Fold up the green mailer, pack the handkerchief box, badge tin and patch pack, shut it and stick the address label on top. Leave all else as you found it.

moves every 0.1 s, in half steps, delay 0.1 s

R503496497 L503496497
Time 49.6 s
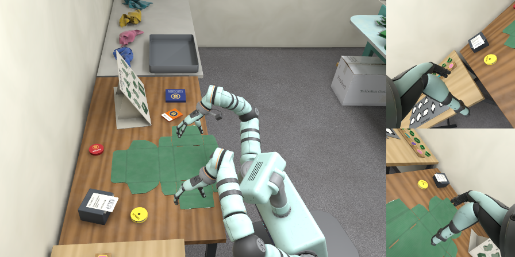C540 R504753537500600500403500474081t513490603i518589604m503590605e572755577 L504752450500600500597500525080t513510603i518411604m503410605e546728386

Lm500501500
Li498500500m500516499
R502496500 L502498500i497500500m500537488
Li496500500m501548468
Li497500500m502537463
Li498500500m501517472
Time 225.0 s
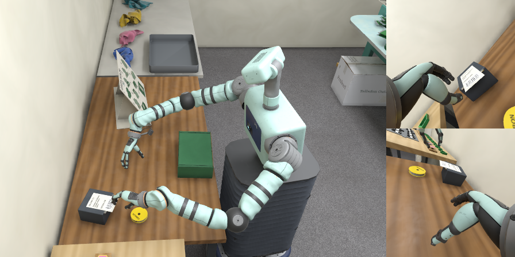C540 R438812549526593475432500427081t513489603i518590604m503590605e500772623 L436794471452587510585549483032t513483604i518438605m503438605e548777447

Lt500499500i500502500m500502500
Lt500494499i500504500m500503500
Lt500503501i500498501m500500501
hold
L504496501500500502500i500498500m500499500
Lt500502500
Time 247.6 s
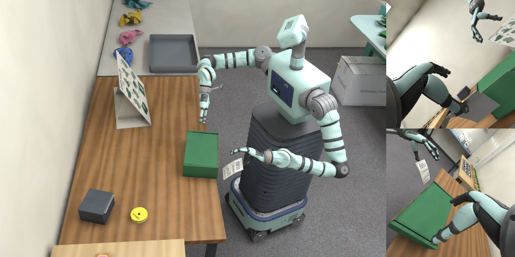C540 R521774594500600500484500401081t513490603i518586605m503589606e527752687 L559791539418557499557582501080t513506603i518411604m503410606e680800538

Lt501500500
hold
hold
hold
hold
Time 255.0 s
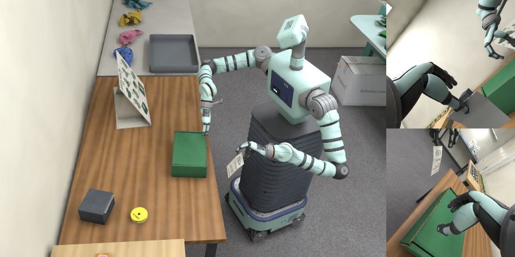C540 R522791586492600500497500400041t513512604i517566605m504565605e528757682 L559781539418557499557582501041t513506604i518454606m503452606e678799535

R491492506500502498500t500501500i500499500m500499500 L500496502t500499500
R474484512499504496500t500505500i500496500m500498500 L500492502t500495501i500504498m500501499
R446480518499508494500t500501500i500499500m500500501 L484492512500500502500t500491502i499505498m500500498
R412484521499510494500t500505500i500497500m500498500 L456494532501500504500
R392490521501512494500t500499500i501501500m500501500 L434496547499500504500t500493501i500503499m500501499
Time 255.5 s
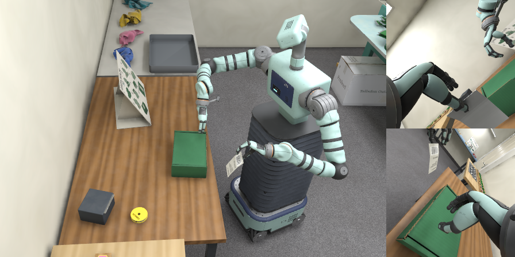C540 R511787589496600500491500400034t513516604i517562605m504563606e527755683 L555781542417556499556583501028t513500606i517461604m503456604e671802537

R386490520500514492500t500499500 L427496552499500504500
R412492517499510494500 L429496552499500506500
R461494508i500501500 L433496549499500506500m500501500
L433496549501500506500
R504494501 L433496549501500506500
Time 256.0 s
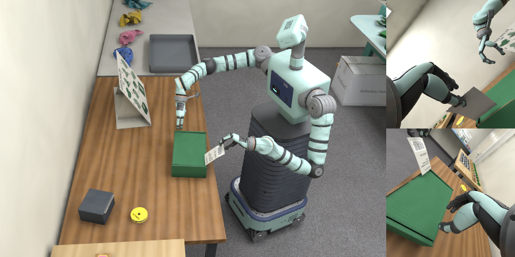C540 R492787592501600500485500401035t513515605i518563605m504563605e527753679 L536781554415552498552585501023t513495606i517463603m503457604e648811550

L431496550499500506500
L431496550499500504500
L431498550499500504500
L430496548499500506500
L449496538
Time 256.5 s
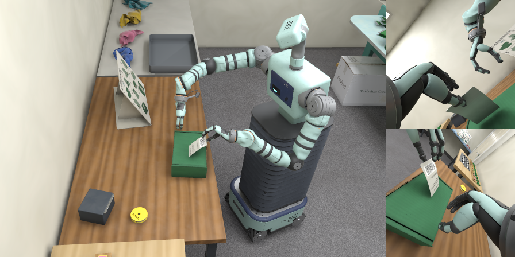C540 R492786592500600500485500401036t513515605i518563605m504563605e527753680 L516780568412548498548588501022t513495606i517463603m503458604e629812564

L477496517500500502500
hold
hold
hold
hold
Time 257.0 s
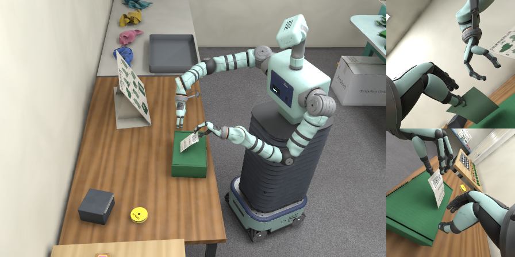C540 R493786592500600500485500401036t513515605i518563605m504563605e527753680 L511780571412547498547588501022t513495606i517463603m503458604e626811566

hold
R502496500 L503498497
hold
hold
L502498500
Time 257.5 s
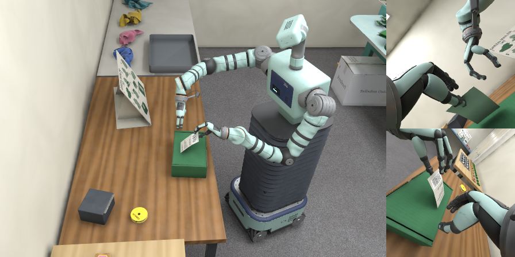C540 R492786592500600500485500401036t513515605i518563605m504563605e527753679 L511780571412547498547588501022t513495606i517463603m503458604e627811566

R502498500
hold
hold
hold
hold
hold
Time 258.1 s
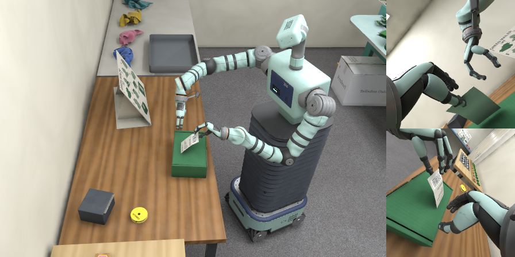C540 R492787592500600500485500401036t513515605i518563605m504563605e527753679 L511780571412547498547588501022t513495606i517463603m503458604e627811566

hold
hold
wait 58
L497506505
R505500495 L495518507
R507518464500502500500 L505526505
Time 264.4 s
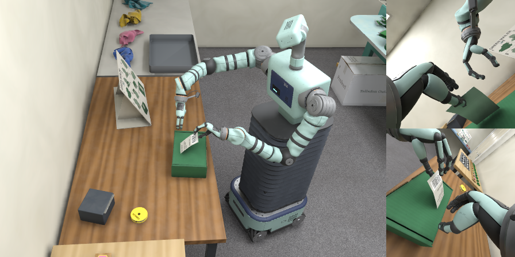C540 R493787591500600500485500401036t513515605i518563605m504563605e527753679 L510782571412547498547588501022t513495606i517463603m503458604e627812567

R512538430500504500500 L517528503
R514548413500504500500 L522530497
R513548417500504502500 L520532498
R511542447 L516534501
R508534478 L515532501
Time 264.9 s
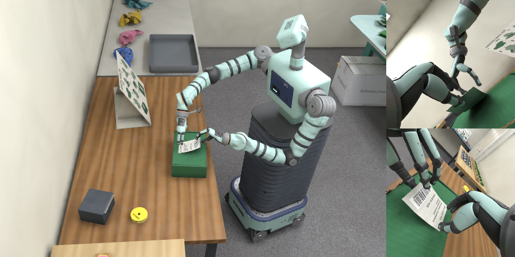C540 R495800572500600501482501402036t513515605i518563605m504563605e533757659 L515793571412547498547588501022t513495606i517463603m503458604e634814569

R503532497 L509516502
R502528502498500500500 L503504503
R502516502
Rt500501500
hold
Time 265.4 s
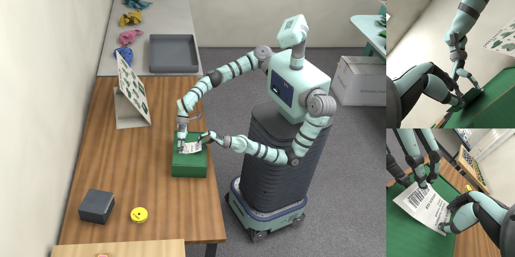C540 R495804572500600500482500402036t513515604i518563605m504564605e534759658 L515795572412547498547588501022t512495606i517463603m503458604e635815569

hold
hold
hold
L498496500
Rt500501500
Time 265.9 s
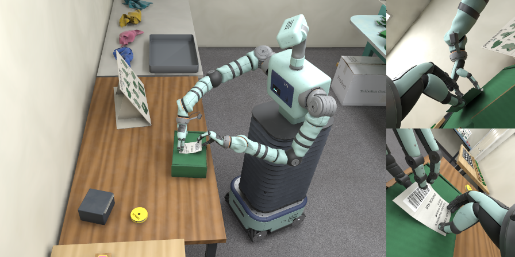C540 R495804572500600500482500402036t513515604i518563605m504563605e534759658 L515794572412547498547588501022t512496606i517463603m503458604e635815569

hold
hold
Rt500502500
Rm500499500
hold
hold
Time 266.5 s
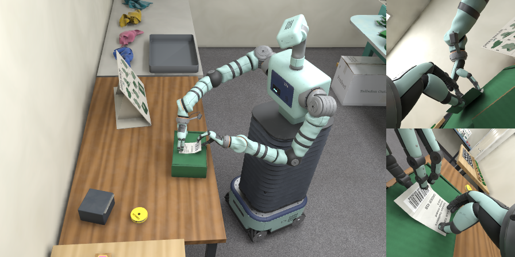C540 R495804572500600500482500402035t513515604i518563605m504563605e534759658 L515794572412547498547588501022t512495606i517463603m503458604e635815569

hold
Ri500501500
Rm500501500
hold
hold
Ri500501501
Rt500503501
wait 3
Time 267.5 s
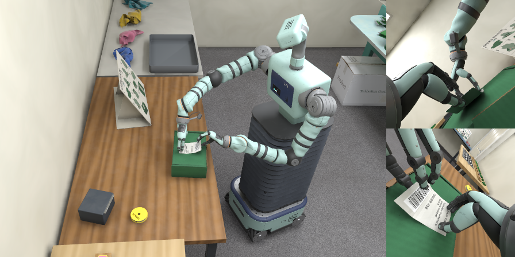C540 R495804572500600500482500402035t513516605i518563606m504563605e534759658 L515794572412547498547588501022t512495606i517463603m503458604e635815569

Rt500502499
hold
hold
hold
Ri500502500
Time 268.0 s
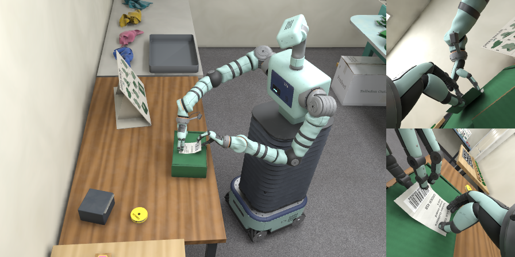C540 R495804572500600499482499402034t513516604i518563606m504563605e534760658 L515794572412547498547588501022t512496606i517463603m503458604e635815569

hold
Rt500501500
hold
hold
Rt501500500i501502500
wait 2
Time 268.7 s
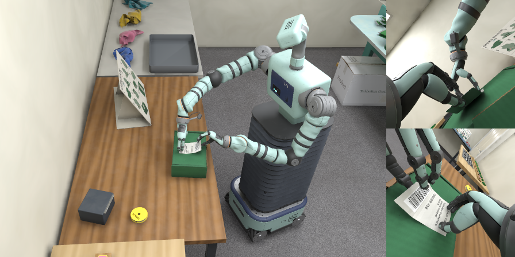C540 R495804572500600499482499402034t513516604i518563605m504563605e534760658 L515794572412547498547588501022t512496606i517463603m503458604e635815569

Ri500502500m500500501
R502506502t500499500
hold
hold
Ri499500500m499501501
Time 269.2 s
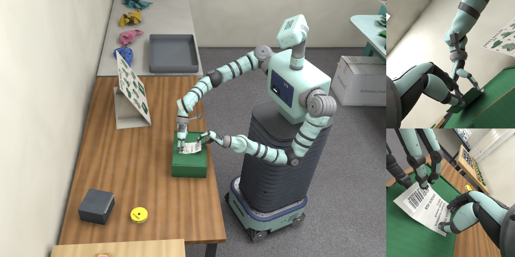C540 R495804571500600499482499402035t513515604i518565605m504562605e534760658 L515794572412547498547588501022t512496606i517463603m503458604e635815569

R503504503i500499500
R503488503i500499500
R505472503
R531472502
R562488501m501500499
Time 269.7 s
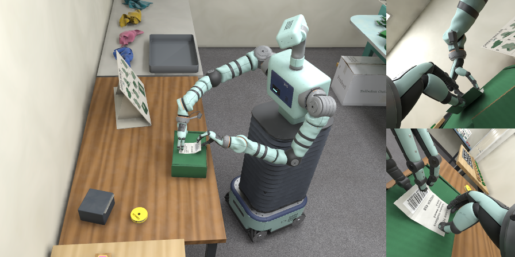C540 R497801571500600500482500402036t513515604i518564605m503564606e533759660 L515795572412547498547588501023t513496606i517463603m503458604e635815569

R551512501 L505500503
R521530502 L502504502
R506526501
L502500500
Ri500499500 L515498501
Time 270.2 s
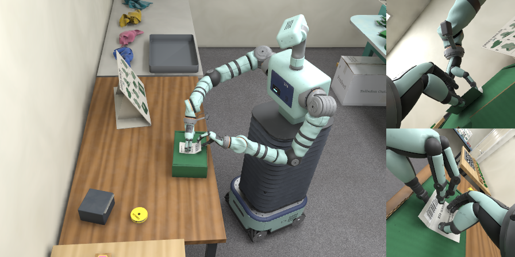C540 R504805571500600500482500402036t513515604i518564605m504563605e533762663 L515795572412547498547588501023t512496606i517463603m503458604e635815569

Rm500500501 L527496500
L535494501
Rt498502500 L539496500
L541494499t500498500i500494502m500495502
L547490500t500496499i500484503m500488502
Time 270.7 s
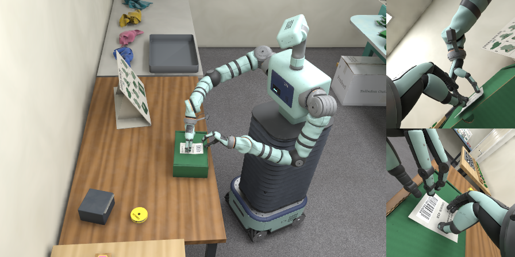C540 R504805571500600499482499402036t514515604i518563605m504563605e533762663 L524795572412547498547588501023t513495606i518462604m503457604e643816569

Rt498502500 L551488499t500494498i500472502m500478501
Rt497502500 L549488500i500479501m500483500
Rm500501501 L533492499t500497499i500484499m500487500
Li500492499m500493500
hold
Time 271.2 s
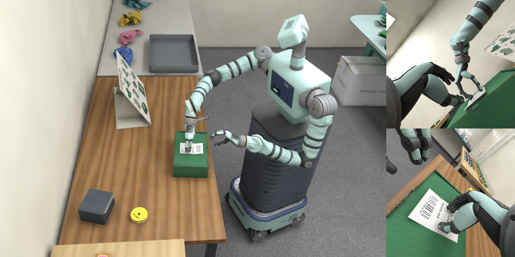C540 R504805571500600499482499402035t513515604i518563605m503563605e533762663 L534793572412547498547588501042t513489605i518434605m503434606e652817568

Ri499500501m500501502
R498504502 L500496502
R498488502
R501472504t501500500i500501500
R521472502t501499500m500501499
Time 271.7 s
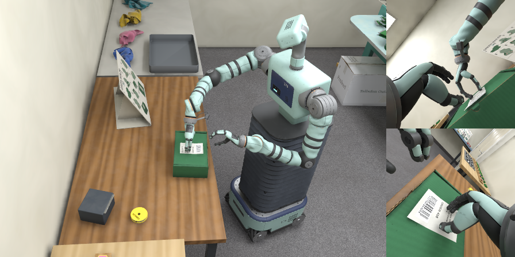C540 R504802572500600500482500402034t511516604i517563606m504564607e532761663 L534793572412547498547588501044t513489605i518432605m503432605e652817568

R541488501m500499499
R533512501t501499500
R515530501
R504524501
R500506502
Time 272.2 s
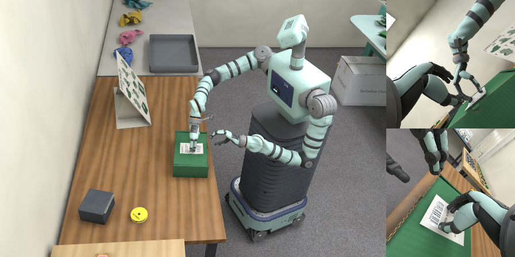C540 R510805571500600499482499402035t512515604i517563606m503563605e533763665 L534793572412547498547588501044t513489605i518432605m503432605e652817568

R500488502
R502470502i501500499m500501500
R525470501e493482506
R547488502
R539512502
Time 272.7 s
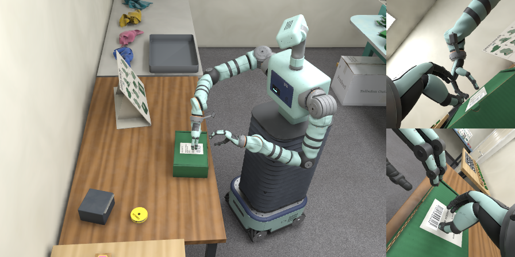C540 R515801571500600500482500402035t513515604i518563605m503564605e531761667 L534793572412547498547588501044t513489605i518432605m503432605e652817568

R515532501
R502526502i499500501
R500506502
R500476510
R498446519m500499501
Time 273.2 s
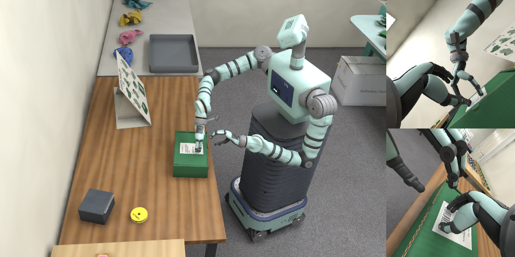C540 R516803572500600500482500402036t513515604i517563606m503564605e532762668 L534793572412547498547588501044t513489605i518432605m503432605e652817568

R497432533m500499500
R497438544
R496460531
R499484513
hold
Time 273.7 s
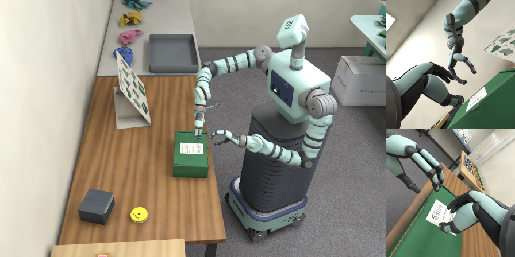C540 R515791579500600500482500402035t513515604i517563606m503563605e528756675 L534793572412547498547588501044t513489605i518432605m503432605e652817568

hold
R513472532t500498500i500502500m500502500 L527486464t500501500i500499500m500498500
R524448566t500493500i500508500m500508500 L554476429t500507500i500493500m500493500
R529440578t500487500i500513500m500513500 L565470421t500513500i500488500m500488500
R529440578t500483500i500517499m500517500 L563470419t500517500i500484500m500484500
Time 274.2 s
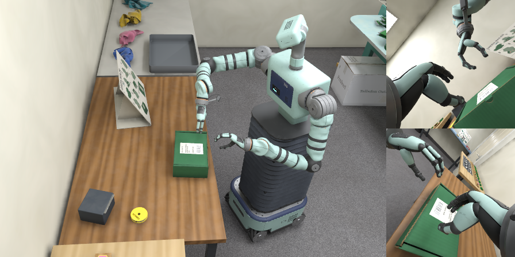C540 R520782592499600499482499402053t513507605i517573606m503572605e527752686 L545788557412547499547588501061t513497605i518423606m503424606e661814556

R526440576t500482500i500515500m500518500 L560470418t500516499i500487500m500484500
R525444570t500485499i500511500m500515500 L555474423
R516464546i500507499 L533482454i500496499
Ri500504499 L512492487
Li500497499
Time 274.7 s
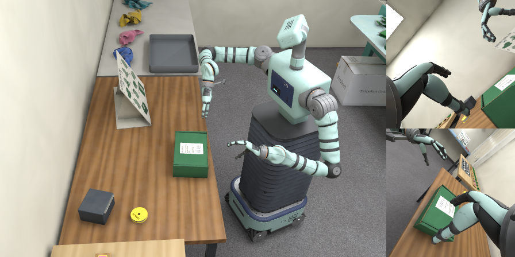C540 R524773604500600500482500402081t512490603i517588605m503590605e527745699 L554784544412547499547588501080t513510603i518412605m503411606e673805542

hold
hold
L502496502
R505496503 L504496501
hold
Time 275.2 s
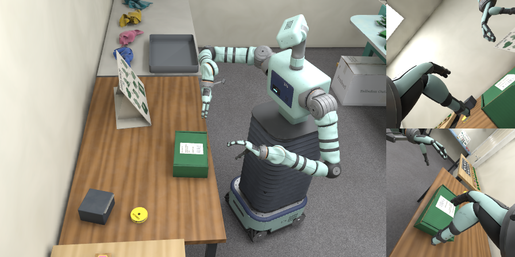C540 R524773604500600500482500402081t512490603i518589604m503590605e527744699 L554784544412547498547588501080t513510603i518411604m503411606e673805542

R502496502
L502498502
hold
hold
hold
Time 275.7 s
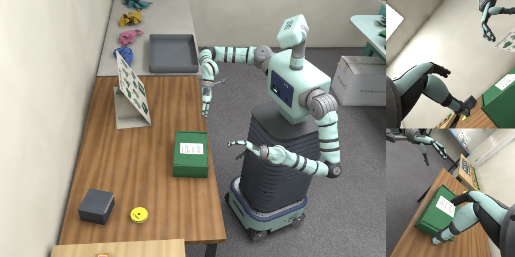C540 R524773604500600500482500402081t512490603i518589604m503590605e527744699 L554784544412547498547588501080t513510603i518411604m503411606e674805542

hold
hold
hold
hold
hold
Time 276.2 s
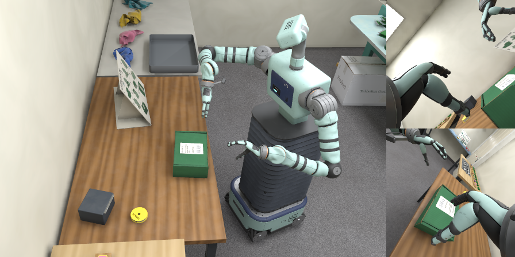C540 R524773604500600500482500402081t512490603i518589604m503590605e527744699 L554784544412547498547588501080t513510603i518411604m503411606e674805542

done
